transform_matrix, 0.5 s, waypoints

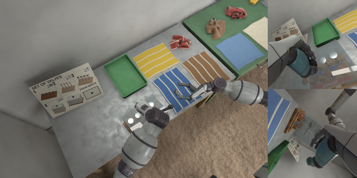R 798 -222 173, 88 47 -1, -47 88 0, 41, tips 21 27 153, 30 88 155, 6 89 154. L 790 70 218, 0 -1 -100, -99 -13 1, 23, tips 21 -34 153, 31 -77 155, 6 -78 155. Base. Camera 526 261 1268, 37 -20 -91, -58 -81 -6
right matrix: -0.008 -0.469 0.883 0.798 0.000 0.883 0.469 -0.222 -1.000 0.004 -0.007 0.173; gripper: 0.041; thumb: 0.021 0.027 0.153; index: 0.030 0.088 0.155; middle: 0.006 0.089 0.154
left matrix: 0.135 -0.991 -0.004 0.790 -0.991 -0.135 -0.009 0.070 0.008 0.006 -1.000 0.218; gripper: 0.023; thumb: 0.021 -0.034 0.153; index: 0.031 -0.077 0.155; middle: 0.006 -0.078 0.155
base: 0.000 0.000 0.000

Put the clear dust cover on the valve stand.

right matrix: -0.012 -0.465 0.885 0.797 -0.004 0.885 0.465 -0.221 -1.000 0.002 -0.012 0.174; index: 0.030 0.089 0.154
left matrix: 0.135 -0.991 0.004 0.790 -0.991 -0.135 -0.008 0.070 0.008 -0.003 -1.000 0.206; gripper: 0.009; thumb: 0.024 -0.058 0.146; index: 0.029 -0.059 0.148; middle: 0.006 -0.071 0.152
